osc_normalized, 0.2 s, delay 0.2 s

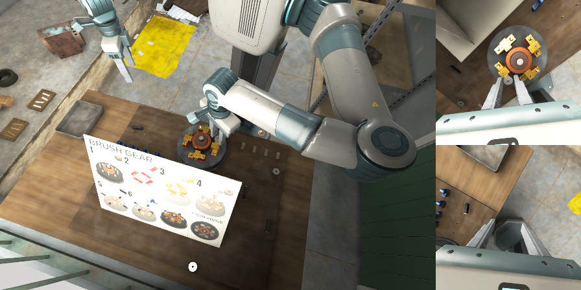R 435 -272 153, 0 0 -100, -76 -65 0, 72. L 448 156 112, 0 0 -100, -23 -97 0, 31. Base. Camera 729 333 746, -37 -23 -90, -58 81 3

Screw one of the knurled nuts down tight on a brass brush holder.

[0.000, 0.000, 0.000, 0.000, 0.000, 0.000, -0.12, -0.001, 0.001, -0.002, 0.002, 0.001, 0.664, 0.52, 0.000, 0.000, 0.000]
